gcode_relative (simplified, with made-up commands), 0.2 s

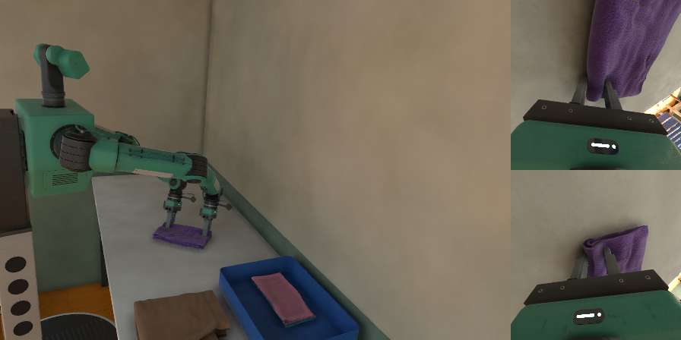R 631 -168 21, -29 -25 -93, -69 -62 38, 31. L 515 -22 21, -29 -26 -92, -70 -60 39, 31. Base. Camera -205 -1481 889, 61 73 -32, 79 -61 11

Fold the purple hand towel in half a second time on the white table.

T1 G91 G1 X-0.6 Y-0.3 Z-0.3 A-1.3 B1.0 C0.0 S27.6
T2 G91 G1 X0.0 Y-0.3 Z0.3 A-1.0 B1.4 C0.0 S27.5
